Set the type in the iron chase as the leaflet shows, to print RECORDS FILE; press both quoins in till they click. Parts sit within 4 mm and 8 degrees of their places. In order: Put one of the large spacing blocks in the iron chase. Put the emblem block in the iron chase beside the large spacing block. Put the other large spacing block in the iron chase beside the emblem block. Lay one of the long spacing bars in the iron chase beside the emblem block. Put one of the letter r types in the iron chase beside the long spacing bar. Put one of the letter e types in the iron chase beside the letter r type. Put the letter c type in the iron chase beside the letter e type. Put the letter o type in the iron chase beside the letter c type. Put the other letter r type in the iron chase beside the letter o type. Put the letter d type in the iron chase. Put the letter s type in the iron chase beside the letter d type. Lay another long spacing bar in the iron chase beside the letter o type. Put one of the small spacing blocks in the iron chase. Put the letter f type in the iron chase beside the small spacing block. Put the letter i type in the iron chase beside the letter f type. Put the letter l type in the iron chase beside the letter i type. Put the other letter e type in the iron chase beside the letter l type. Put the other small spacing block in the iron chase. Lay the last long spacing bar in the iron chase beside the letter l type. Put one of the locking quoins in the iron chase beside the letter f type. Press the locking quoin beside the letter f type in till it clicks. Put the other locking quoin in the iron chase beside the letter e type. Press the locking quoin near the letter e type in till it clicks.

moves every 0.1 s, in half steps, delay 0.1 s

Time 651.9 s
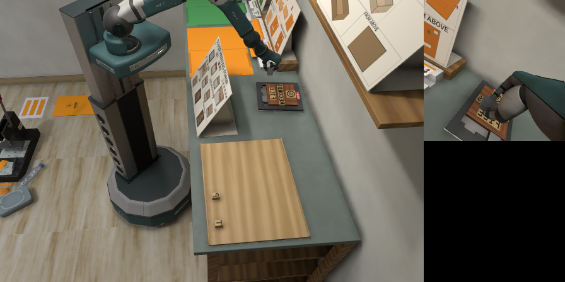C550 R577751577501598518600500496012t515527625i515564626m506544567e491633553

hold
R500500500
B499500501
B491500508
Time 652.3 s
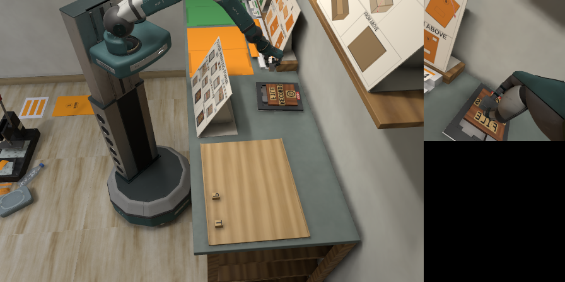C550 R578748577501598518600500496012t515527625i515564626m506544567e490632553

B477500521
R496496507 B462499535
R492494509498498499500 B451498545
B446498549
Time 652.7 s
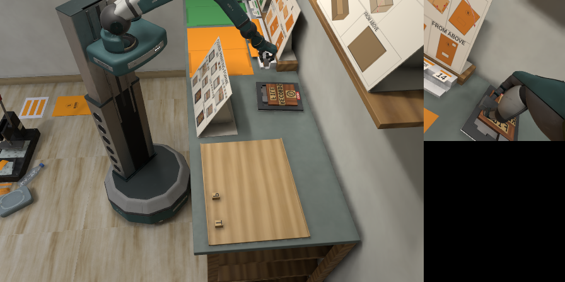C550 R569748592499598519600501502012t515527625i515564626m506544567e483632564

B449498546
B457498539
R503502497 B470499526
B486500511
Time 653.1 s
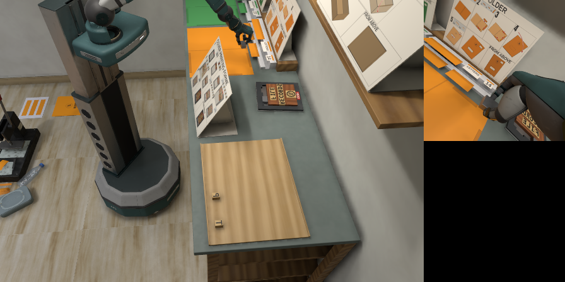C550 R543748628497598518599500516012t515527625i515564626m506544567e463632587

R506502494 B505500508
B524500516
B539501528
R503502503 B548501536
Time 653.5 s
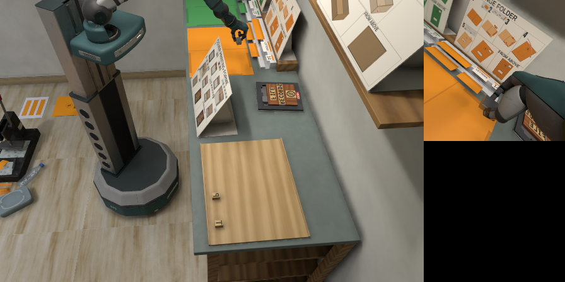C550 R541748634497598518598500520012t515527625i515564626m506544567e462632590

R500500503 B549501536
B542501532
B528501522
B512500509
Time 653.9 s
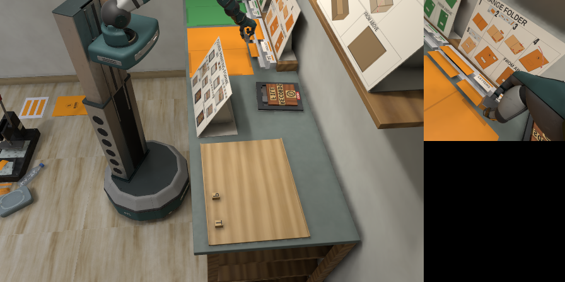C550 R552748642494598517595500530012t515527625i515564626m506544567e477632591

R496496498
hold
hold
hold
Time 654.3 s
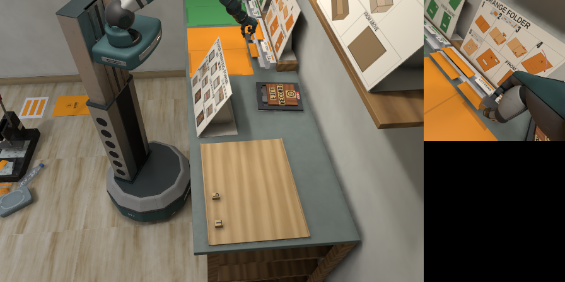C550 R553748644494598517595500532012t515527625i515564626m506544567e479632591

hold
hold
R511514451500508500500t501509498
R525530402500516500500t501511497i501491498m500501498
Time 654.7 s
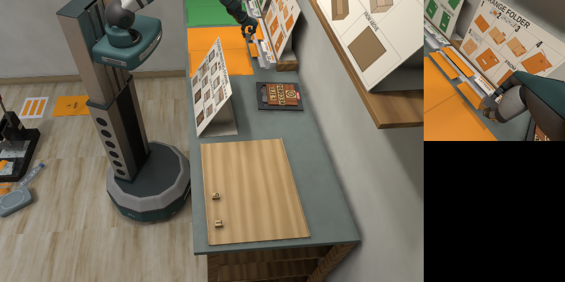C550 R553748643494598517595500531012t515527625i515564626m506544567e479632591

R530534381500518500500
R527534381497518500500t501511497i501490497m500500497
R526534384497518500500m500500498
R530534381497520500500
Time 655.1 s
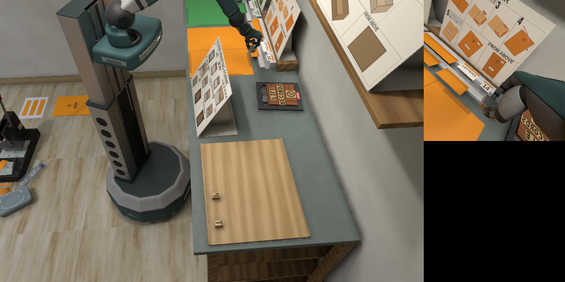C550 R559755621497599517598500519011t515529624i515565626m506545565e485633582

R530536378498520501500
R530534378498520501500
R528534380497520500500
R529538384497518500500
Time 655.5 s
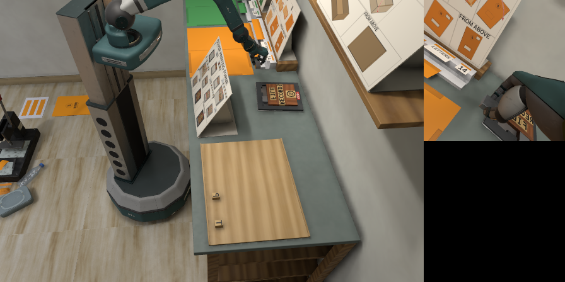C550 R565762596498599516600501505011t515529624i515565626m506545563e491637570

R532554410497514500500
R532566443497508500500
R521546471
R509516488
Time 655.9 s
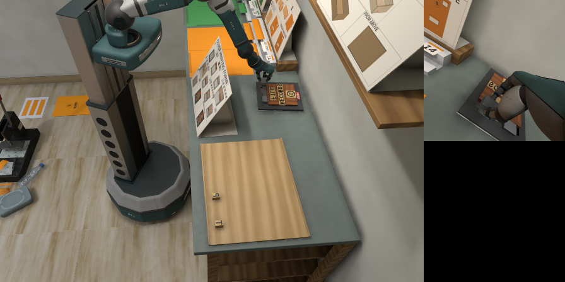C550 R572774578500599515600501494011t515529624i515565626m506545563e496648561

hold
hold
hold
R500500500
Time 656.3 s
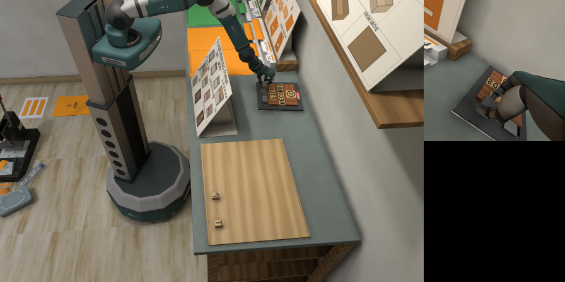C550 R573776576500599514600501494011t515529624i515565626m506545563e496650561

hold
hold
R498506501
R498514501498498501500
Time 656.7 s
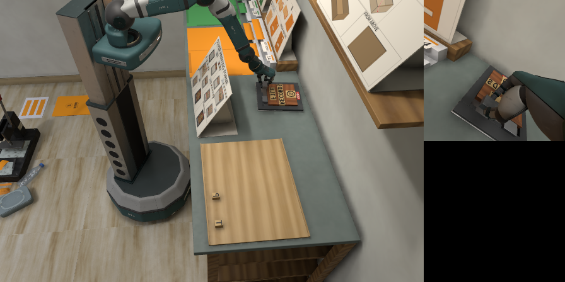C550 R573776576500599514600501494011t515529624i515565626m506545563e496650561

R498518501497496500500
R498516501
R503512500499498498500
R506506501
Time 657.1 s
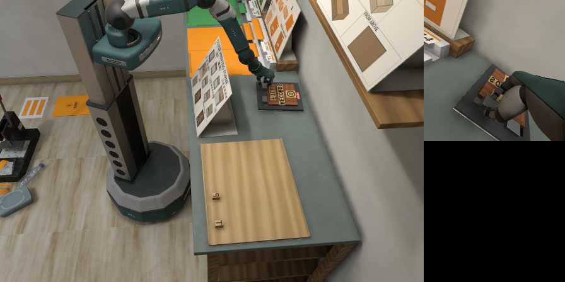C550 R572779576500599513600501496011t515529624i515565626m506545563e497653561

R503506500
R499508498
R500506493
R500502490498500501500
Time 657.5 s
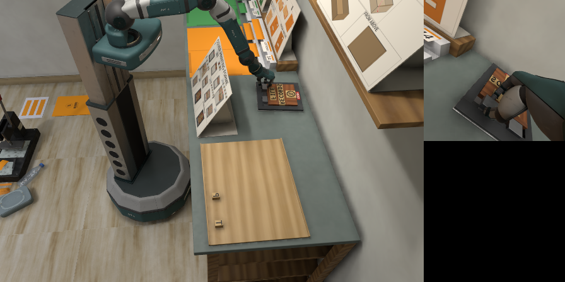C550 R573781576500599513600500496011t515529624i515565626m506545563e497655561

hold
hold
hold
R500502500
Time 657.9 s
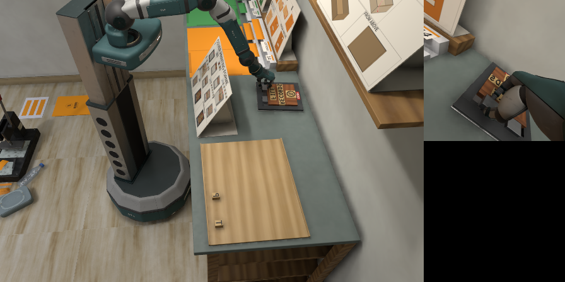C550 R573781575500599512600501496011t516529624i515564625m506545563e497655560

Rt499510497
hold
hold
R498502501
R500502503
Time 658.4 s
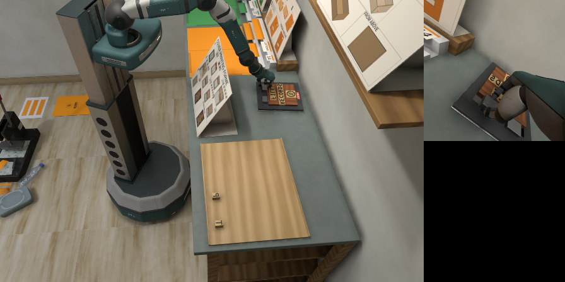C550 R573781575500599512600501496011t515528624i515564625m506545563e497655560

R500502503500500500500
hold
hold
R500500500
hold
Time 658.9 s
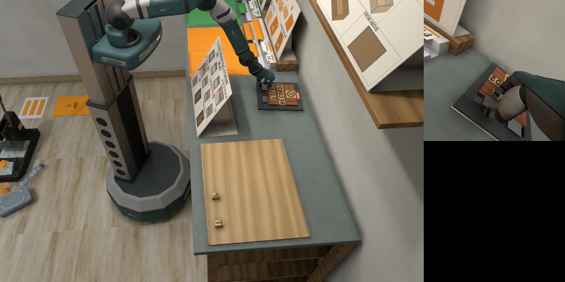C550 R573781575500599512600500496011t515528624i515564625m506545563e497655560

hold
hold
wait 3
R500498503
R501498504
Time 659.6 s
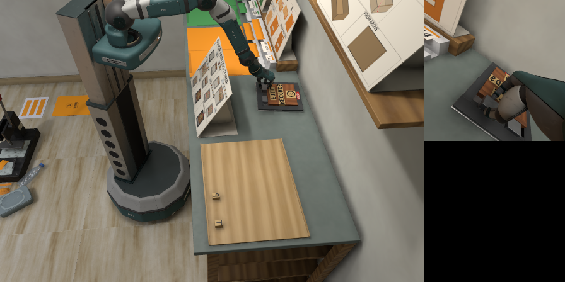C550 R573781575500599512600501496011t515528624i515564625m506545563e497655560

hold
hold
hold
hold
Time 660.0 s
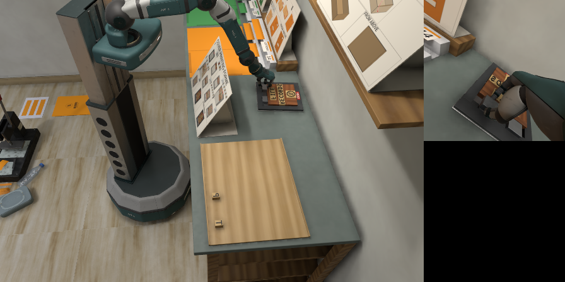C550 R573781576500599512600501497011t514528624i515564625m506545563e497655561

hold
hold
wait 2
R502500499
hold
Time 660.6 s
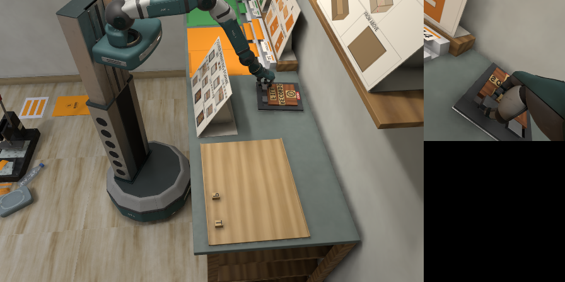C550 R573781576500599512600501496011t514528624i515564625m506545563e497655561

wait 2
Rt500505499i501495499
Rt499500500i500499500
Rt500498500i500502500
Rt500496500i500504500
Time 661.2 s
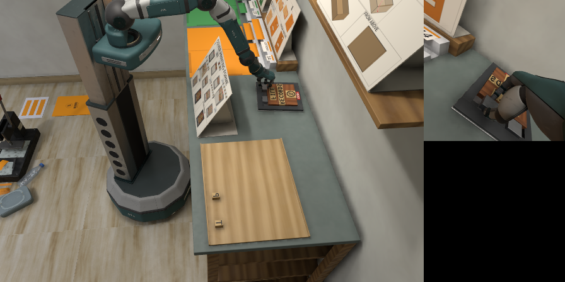C550 R573781576500599512600501496012t515527624i515565626m506545563e497655561

Ri500504500
Ri500504500
Ri500504500
Ri500504500
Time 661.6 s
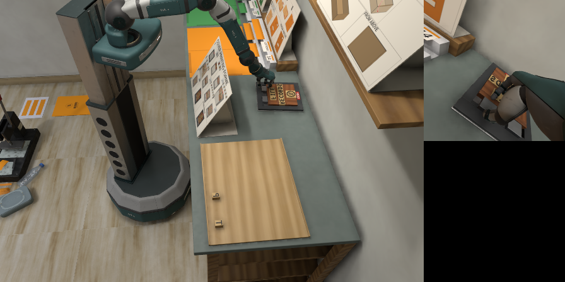C550 R573781576500599512600501496017t514524624i515567625m506545563e497655561

hold
R501500502i499504501
Ri499505501
R500498500
R499492498500500503500
R499482496499500506500i499505501
R498482497
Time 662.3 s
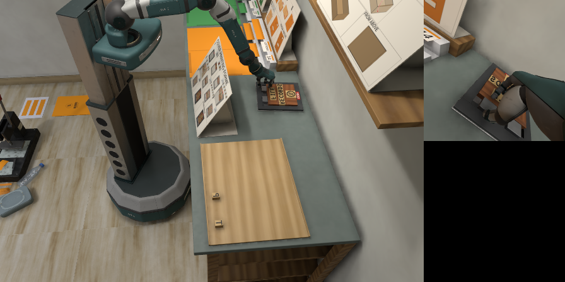C550 R573780576499599512600501497019t514523624i515570625m506545563e497654561

R498490497500500503500i500499500m500499505
Ri501497499m500500506
R500500500m500500506
Rm500500503
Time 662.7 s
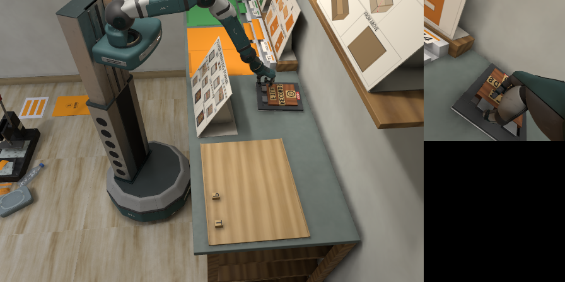C550 R573777575497599512600504496019t514523624i515572626m506544567e497651560

Rm500500502
Rm500500502
Rt501505500i500496500m500500504
R500502500
R500504500i500496500
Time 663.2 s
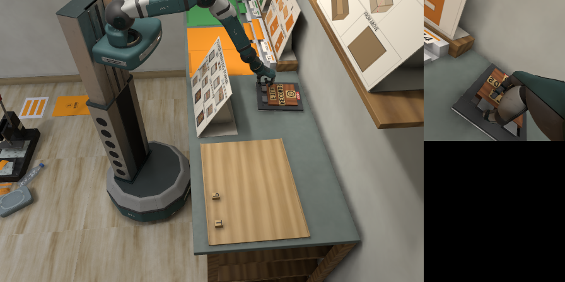C550 R573777575497599512600504496018t515524624i515570625m506544572e497651560

R500504500t500504500i500496500
R500504500t500504500i500496500
Ri500496500
R500502500t500504500i500496500
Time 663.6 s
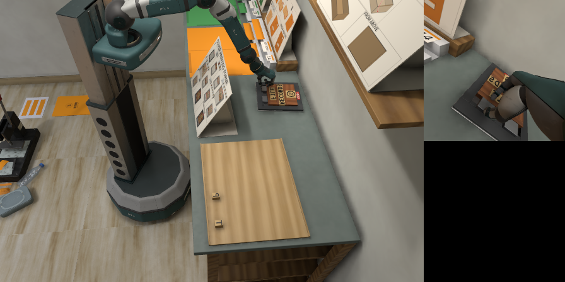C550 R573778575497599512600504496009t515530624i515565625m506544574e497652560

R500502500t500504500i500496500
R500504500t500504500i501495500
R500504500t500504500i501495500
R500506500t500504500i501495500
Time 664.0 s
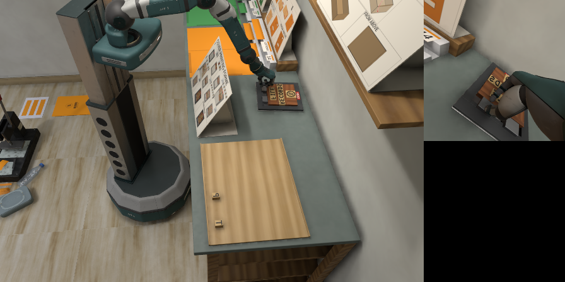C550 R573779575497599512600504496002t515534624i516560625m506544574e497653560

R500508500t499504500i500495500
R498510501t499504500i500495500
R498510501t500504500i500495500
R497512500t500504500
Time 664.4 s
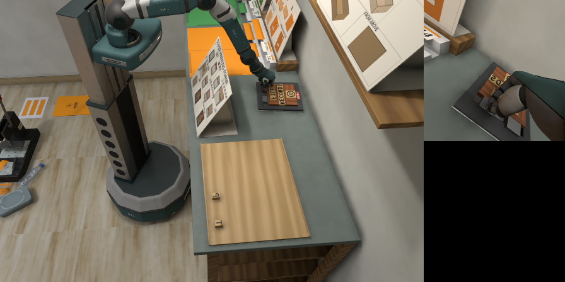C550 R573780576497599512600504496000t515539624i516554626m506544574e497654560

R497516500t501504499i501495499
R497518500t501509497i502491497m500500497
Rt501511496i502489496
Rm500500497
